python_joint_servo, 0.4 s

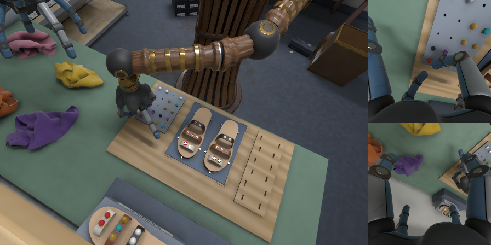R joints 93 92 -68 110 95 -95 -43, 555 -607 350, 28 1 -96, 47 87 14, 195, tips 0 -110 179, 109 0 179, 0 109 179, -109 0 179. L joints -24 82 -86 52 81 -88 28, 610 -370 71, -1 1 -100, -68 74 1, 21, tips 0 21 163, 146 0 158, 0 -20 162, -146 0 157. Torso joints 265. Camera 945 -174 743, -42 0 -91, -13 99 6
right.servo_j([1.625, 1.610, -1.178, 1.912, 1.660, -1.653, -0.751])
right.gripper.move(0.195)
right.move_thumb(0.000, -0.110, 0.179)
right.move_index(0.109, 0.000, 0.179)
right.move_middle(0.000, 0.109, 0.179)
right.move_ring(-0.109, 0.000, 0.179)
left.servo_j([-0.422, 1.423, -1.503, 0.903, 1.414, -1.539, 0.493])
left.gripper.move(0.021)
left.move_thumb(0.000, 0.021, 0.163)
left.move_index(0.146, 0.000, 0.158)
left.move_middle(0.000, -0.020, 0.162)
left.move_ring(-0.146, 0.000, 0.157)
torso.move(0.265)

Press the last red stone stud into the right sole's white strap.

right.servo_j([1.626, 1.608, -1.179, 1.913, 1.659, -1.651, -0.751])
left.servo_j([-0.425, 1.414, -1.531, 0.894, 1.424, -1.508, 0.493])
left.move_middle(0.000, -0.021, 0.162)
left.move_ring(-0.147, 0.000, 0.157)
torso.move(0.266)
